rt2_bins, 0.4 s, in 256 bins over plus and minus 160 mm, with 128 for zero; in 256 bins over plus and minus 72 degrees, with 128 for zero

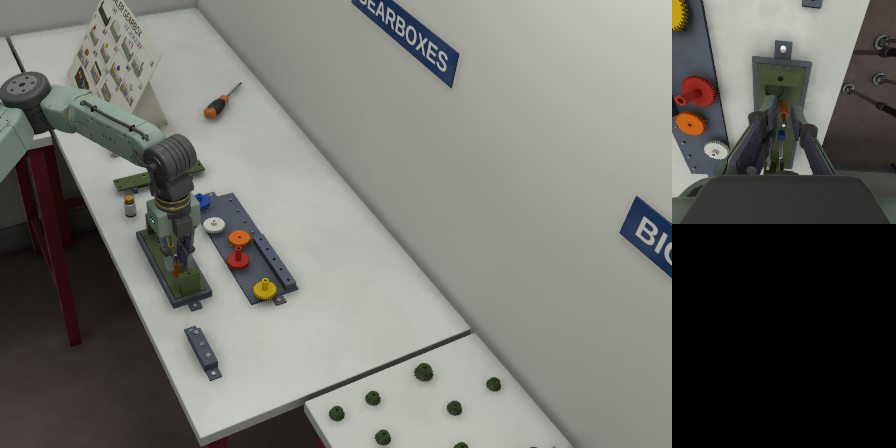R 584 -219 866, 0 0 -100, -95 31 0, 18. Base. Camera -121 -1043 1921, 63 41 -66, 61 -78 9

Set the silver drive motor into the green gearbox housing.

0 137 156 166 128 128 128 185 128 128 128
